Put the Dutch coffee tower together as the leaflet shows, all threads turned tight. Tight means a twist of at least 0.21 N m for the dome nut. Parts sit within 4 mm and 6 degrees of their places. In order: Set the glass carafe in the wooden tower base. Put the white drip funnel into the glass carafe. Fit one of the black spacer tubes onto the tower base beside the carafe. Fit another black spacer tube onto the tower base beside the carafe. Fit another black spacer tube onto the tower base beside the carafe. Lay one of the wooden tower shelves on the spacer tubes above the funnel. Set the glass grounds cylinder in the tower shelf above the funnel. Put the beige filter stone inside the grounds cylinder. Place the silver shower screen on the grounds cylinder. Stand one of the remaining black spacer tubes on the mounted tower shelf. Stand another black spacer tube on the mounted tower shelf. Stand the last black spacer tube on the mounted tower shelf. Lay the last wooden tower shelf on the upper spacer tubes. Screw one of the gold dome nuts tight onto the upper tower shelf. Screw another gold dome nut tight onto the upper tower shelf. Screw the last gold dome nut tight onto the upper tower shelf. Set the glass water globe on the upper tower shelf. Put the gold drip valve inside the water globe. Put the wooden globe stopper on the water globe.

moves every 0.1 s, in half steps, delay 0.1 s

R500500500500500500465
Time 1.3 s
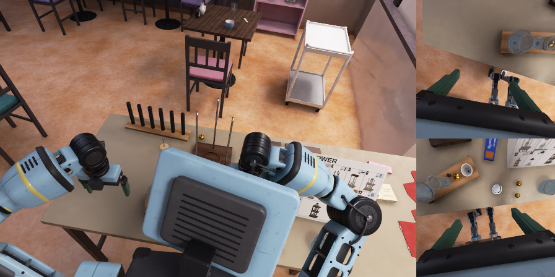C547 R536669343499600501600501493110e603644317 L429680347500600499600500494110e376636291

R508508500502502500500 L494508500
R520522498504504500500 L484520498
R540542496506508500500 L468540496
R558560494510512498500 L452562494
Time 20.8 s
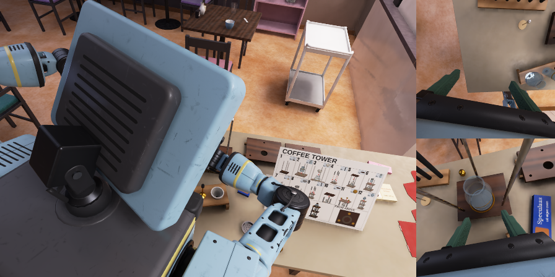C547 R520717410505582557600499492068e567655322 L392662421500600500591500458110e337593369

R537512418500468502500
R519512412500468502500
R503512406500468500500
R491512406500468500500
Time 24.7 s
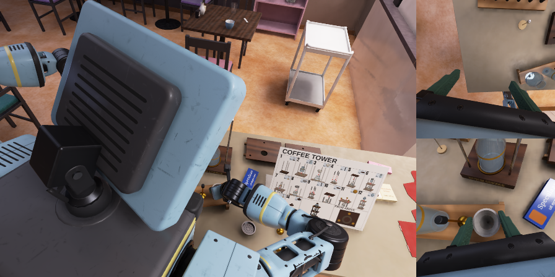C547 R523727383479582554593500536056e582654301 L392662421499600500591501458110e337592368

R500488500
hold
hold
R496490512500506500500
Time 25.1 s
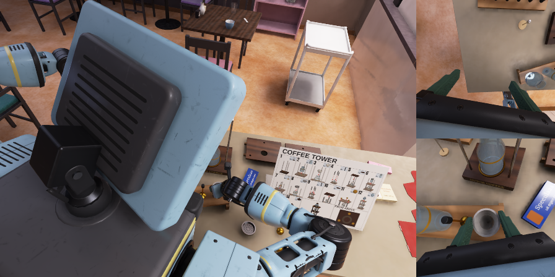C547 R523725383479582554593500536056e583652300 L392662421499600500591501459110e337592369

R490480526500514500500
R484468544500524500500
R480458558500532500500
R478452566500536498500
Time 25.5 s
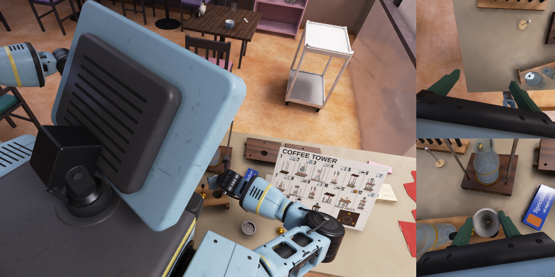C547 R521720390487582556597500523056e581653305 L392662421499600500591501459110e337592369

R480452566500536498500
R478452566500536500500
R478454562500534500500
R484464546500526500500
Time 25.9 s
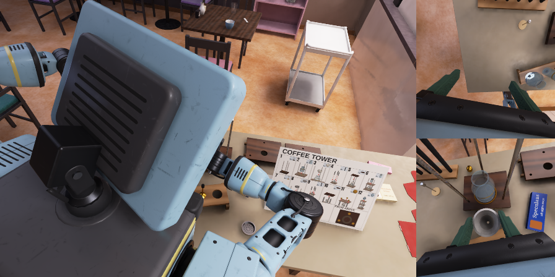C547 R516709405503582557600500495056e571653319 L392662421499600500591501459110e337592369

R490476530500518500500
R496490514500510500500
hold
R500500500
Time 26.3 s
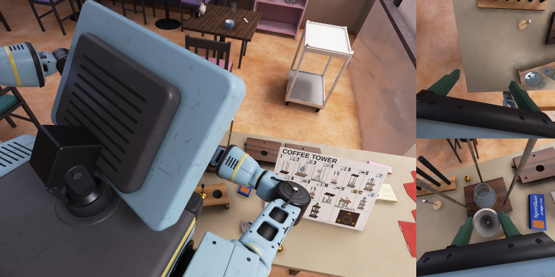C547 R514705410509582556599500483056e565652326 L392662421499600500591501458110e337592369

hold
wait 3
R504500518
R506500538
R508500556502500498500
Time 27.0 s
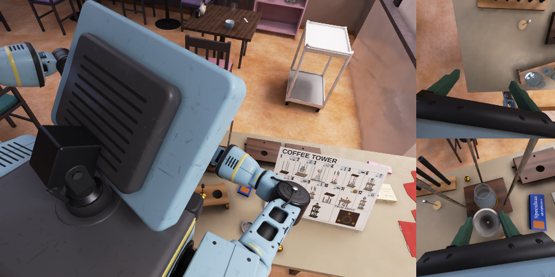C547 R514705412509582557599500483056e564651327 L392662421499600500591501458110e337592369

R510500568
R512500572
R512502570
R508512554
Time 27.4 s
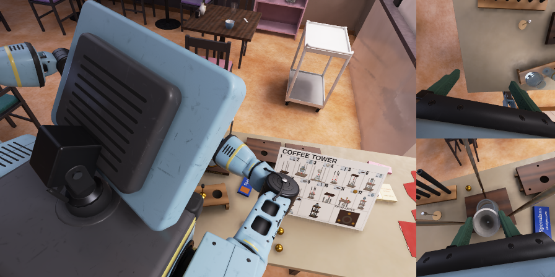C547 R516705426510582557599499483056e557650333 L392662421499600500591501459110e337592369

R506524536
R504534516
R500536504
R500528500
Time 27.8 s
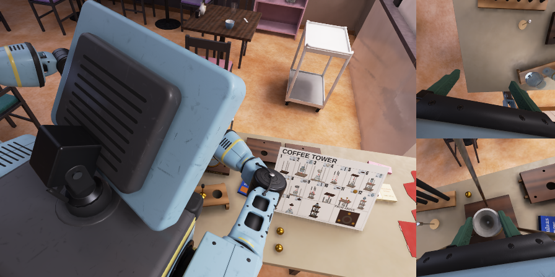C547 R518710435510582557599499483056e550652337 L392662421499600500591501458110e337592369

R500516500500500500514
hold
hold
hold
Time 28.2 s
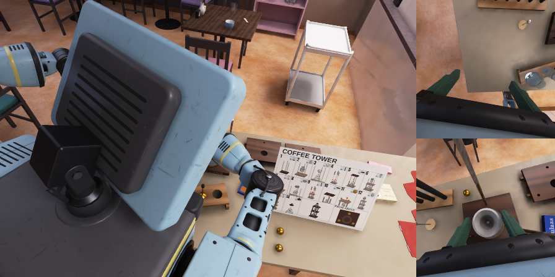C547 R518714435510581557599499483070e549654337 L392662421499600500591501458110e337592368

hold
hold
R498498488
R496496474
R494494456
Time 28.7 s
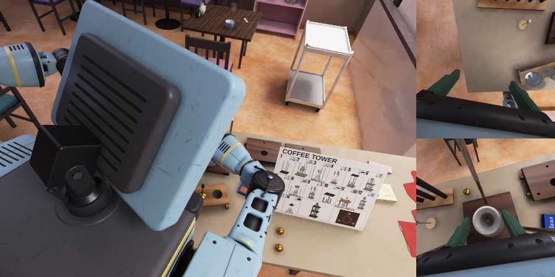C547 R517713433510581557599500484070e550654336 L392662421499600500591501459110e337592369

R492490438
R496486426
R506484424
R526480422
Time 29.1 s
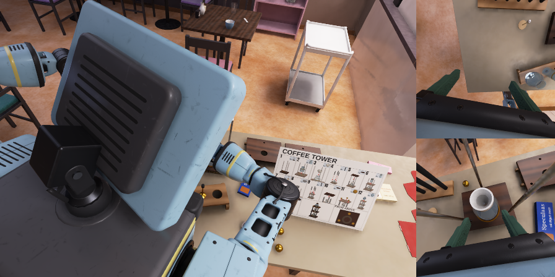C547 R516711419510581557599500484070e559653330 L392662421499600500591500458110e337592368

R547476418
R559472418
R565470418
R567468418
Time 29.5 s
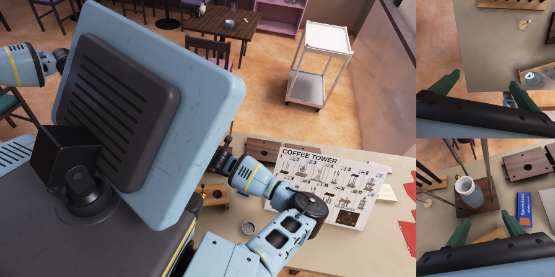C547 R526705401510581557599500484070e573651318 L392662421499600500591500458110e337593368

R567468418
R565470420
R560472424
R546480444
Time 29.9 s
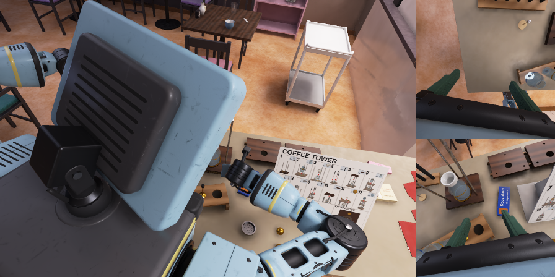C547 R540699383510581557599500483070e587645298 L392662421500600500591500458110e337593368

R530488466
R514494486
R504498496
hold
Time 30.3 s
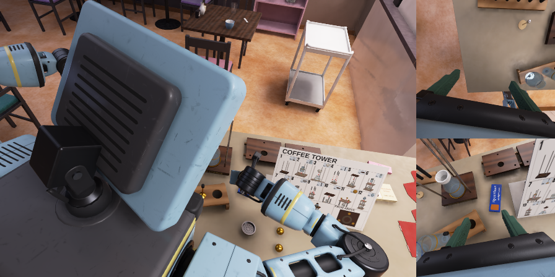C547 R546696376510581557599500483070e591642287 L392662421499600500591501459110e337592368

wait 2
B497501497
B492504491
B487507484
B481510478
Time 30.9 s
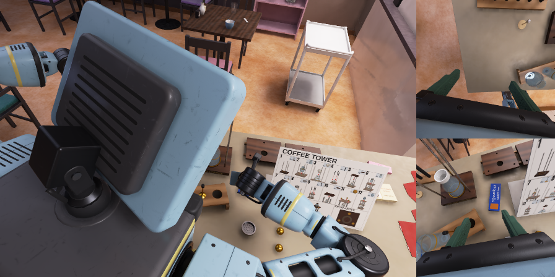C547 R546697374510582557598500482070e590642284 L393662421499600500590501457110e337592369

B476513472
B471515467
B466518461
B462520456
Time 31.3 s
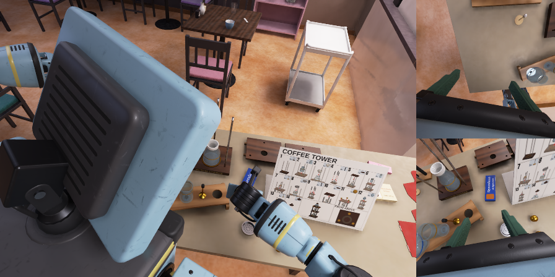C547 R543697359515582556597500474070e579642266 L394662419499600500587501450110e335592371

B458523451
B454526446
B451528441
R498498500 B448529438
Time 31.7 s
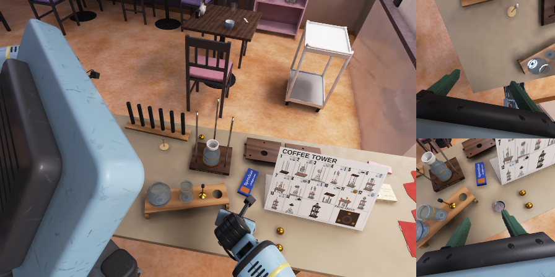C547 R535697332523582553592500460070e557642235 L397662414499600500578501438110e331592376

B446531435
B443533432
B441534429
B439535428
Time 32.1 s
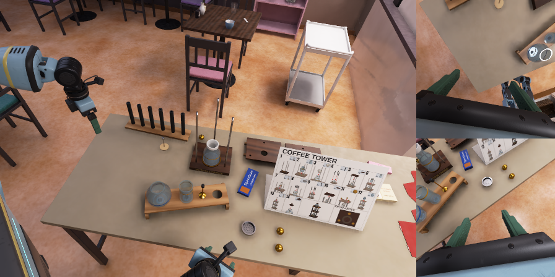C547 R519697299533582547582500442070e520642200 L400662407499600500564501423110e328592383

B438536427
B438536426
B439536426
B438536426
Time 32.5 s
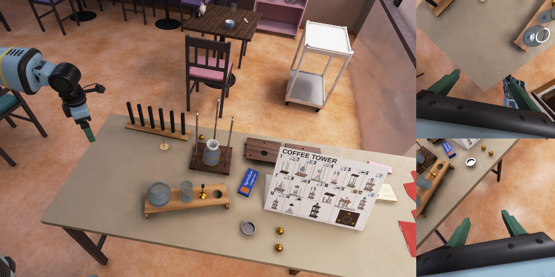C547 R492696267543581539567500425070e472642170 L400662399499600501545501411110e325592392

B439535427
B440535428
B442534431
B444532433
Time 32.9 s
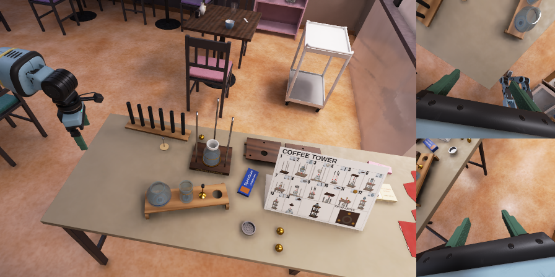C547 R459696242551581528548500412070e417642151 L400662391499600501524501403110e325592401

B447530436
B449529439
B453527444
B457524449
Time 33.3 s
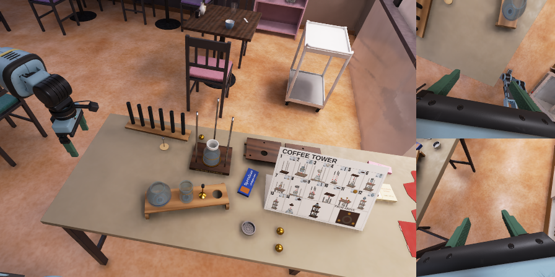C547 R426696226555581517530500404070e367642146 L398662384500600501504501400110e326592409

B460521453
B464519458
B469516464
B474514470
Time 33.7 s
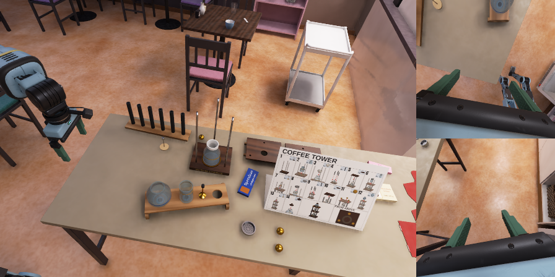C547 R400696219557581509515500401070e330642148 L395662379500600501489501401110e328592415

B480511476
B485508482
B490505488
B495502494
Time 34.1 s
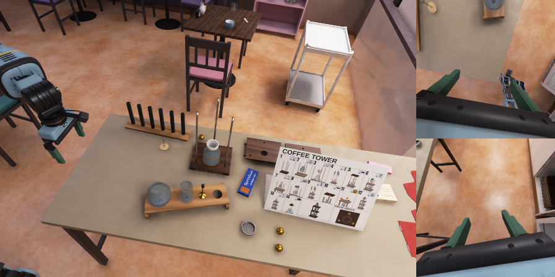C547 R386696217558581504507500400070e311642152 L394662377500600501481501402110e330592417

B498501498
B499502499
B498503498
B496504497
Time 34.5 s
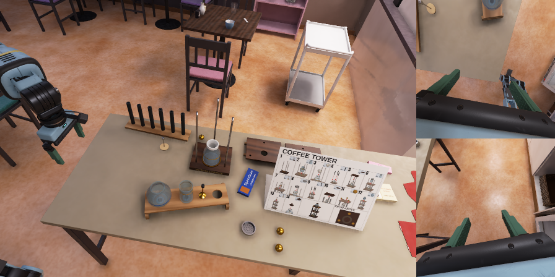C547 R385696217558582503506500400070e308642153 L394662377500600501480501402110e330592418

B495506496
B494508496
B494509495
B493510493
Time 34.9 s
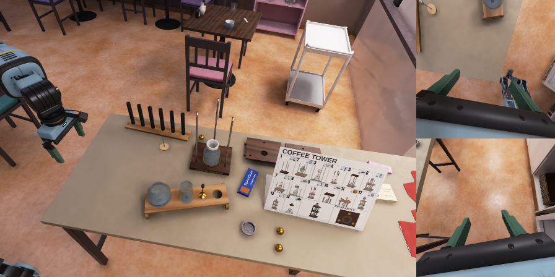C547 R382696218558582503505500400070e305642155 L393662378500600501479501402110e330592420

B492512492
B490513492
B489514491
B489516490
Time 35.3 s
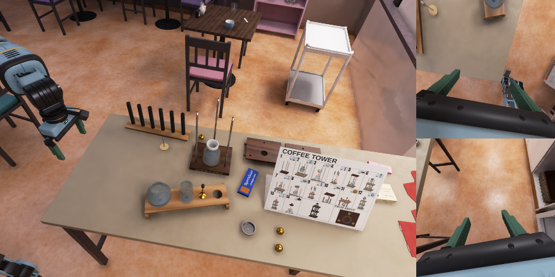C547 R378696222558582502503500400070e300642160 L393662382500600501477501403110e330592425

B488517489
B487518488
B486520488
B485521487
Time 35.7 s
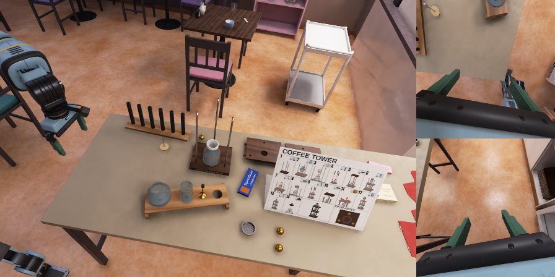C547 R372696227558582500500500400070e292642168 L392662386500600501474501404110e331592431

B484522486
B484523485
B483525484
B482526484
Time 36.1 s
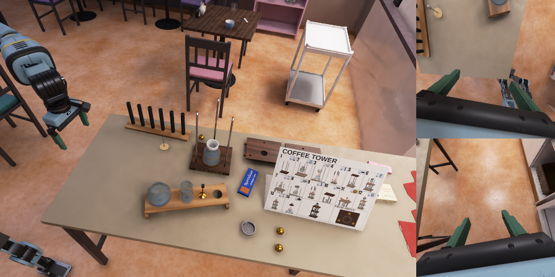C547 R365696234558582497495500400070e282642179 L391662392500600501470501405110e333592440

B481527483
B480528483
B480529482
B479529481
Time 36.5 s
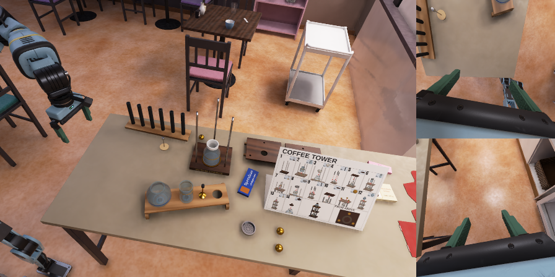C547 R356696243558582494490500400070e270642192 L391662400500600501465501406110e335592451

B478531480
B478532480
B477533479
B476534479
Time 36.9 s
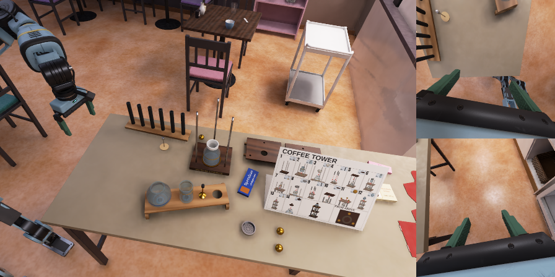C547 R347696254557582491484500401070e258642208 L391662408500600501459501409110e338592462

B476535478
B476535478
B475536477
B474536477
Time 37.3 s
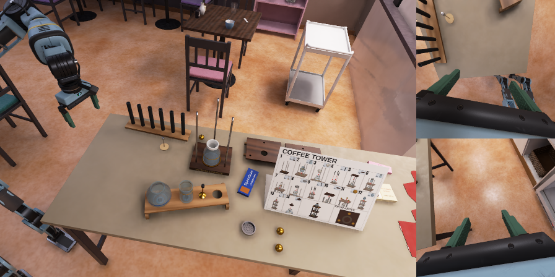C547 R337696267556581487477500403070e245642227 L392662418500600501453501412110e343592475

B474537476
B474538476
B473539476
B473539476
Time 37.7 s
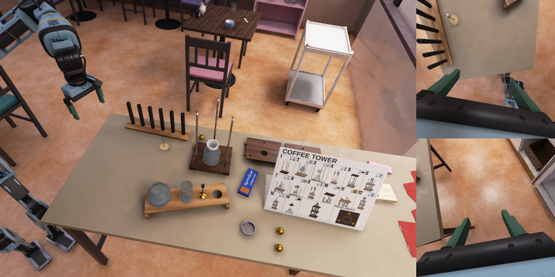C547 R327696281555581483470500405070e233642249 L393662428500600501447501415110e348592489

B473540475
B472540475
B472540475
B472540474
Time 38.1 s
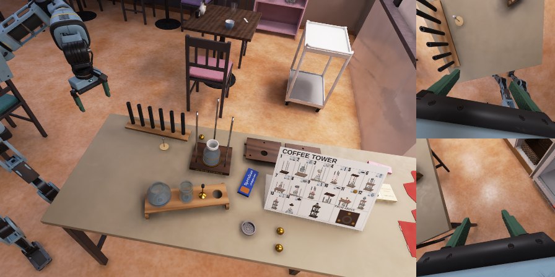C547 R319696298554582478463500407070e222642272 L395662439500600501440501420110e355592503

B472541474
B472541474
B472541474
B471541474
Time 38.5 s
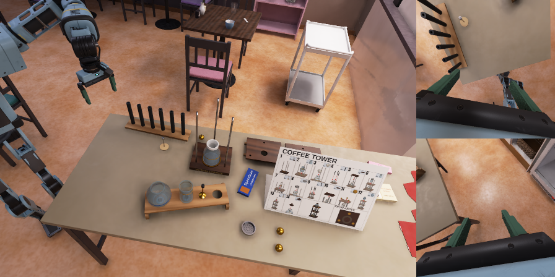C547 R311696315552581474456500410070e213642297 L399662449500600501434501425110e364592517

B471541475
B472541475
B472541474
B472541474
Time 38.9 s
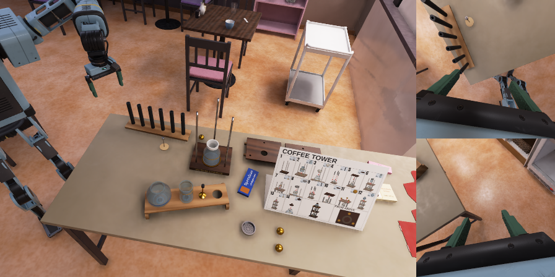C547 R304696333550581470449500414070e205642323 L403662460500600501428501430110e373592530

B472541474
B472541474
B471540475
B472539475
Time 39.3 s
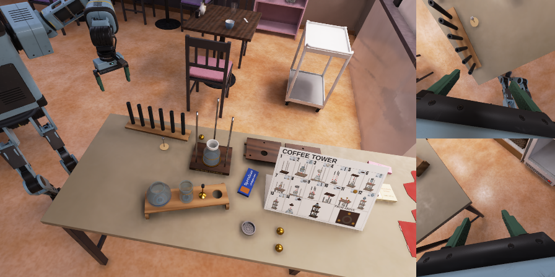C547 R300696351547581466442500419070e200642350 L408662470500600501423501436110e384592542

B473540475
B473540475
B473539476
B474538476
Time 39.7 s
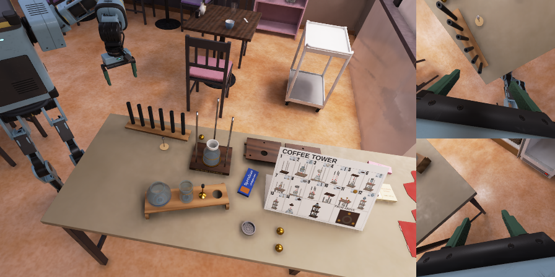C547 R296696370544581463436500423070e197642376 L413662479500600501418501442110e395592553

B474537476
B474536477
B475536478
B475536478
